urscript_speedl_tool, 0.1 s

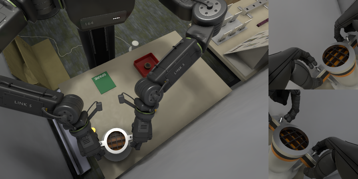R -70 594 39, 13 99 -3, 41 -8 -91, 32, tips 13 17 104, 20 62 105, 6 61 106, -9 35 51, -19 33 47. L 56 565 70, -10 99 -9, -2 9 100, 31, tips 13 -17 105, 20 -61 105, 6 -61 105, -8 -33 53, -18 -33 48. Base. Camera 722, 9 90 42, 99 -10 0

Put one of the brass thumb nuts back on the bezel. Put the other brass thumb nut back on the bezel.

speedl(in_tool([0.000, 0.000, 0.000, 0.00, 0.00, 0.00]), a=5) # right
rq_move(158) # right
set_thumb([0.000, 0.000, 0.000]) # right
set_index([0.000, 0.000, 0.000]) # right
set_middle([0.000, 0.000, 0.000]) # right
set_ring([0.000, 0.000, 0.016]) # right
set_little([0.000, 0.000, 0.000]) # right
speedl(in_tool([0.000, 0.000, 0.000, 0.00, 0.00, 0.00]), a=5) # left
rq_move(157) # left
set_thumb([0.000, 0.000, 0.000]) # left
set_index([0.000, 0.000, 0.000]) # left
set_middle([0.000, 0.000, 0.000]) # left
set_ring([0.000, 0.000, 0.000]) # left
set_little([-0.002, 0.000, 0.010]) # left
set_base([0.000, 0.000, 0.00])
